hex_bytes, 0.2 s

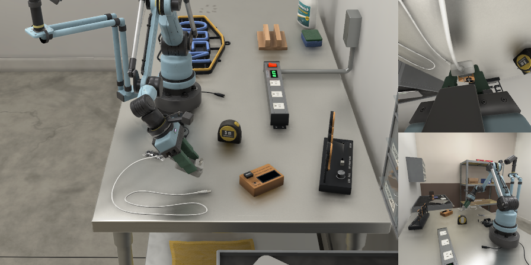R -39 985 1353, 56 83 -1, 10 -5 99, 40. Camera 1053, -1 55 84, 100 2 0

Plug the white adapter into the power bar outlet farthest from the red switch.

7778257B68119C9873ACA
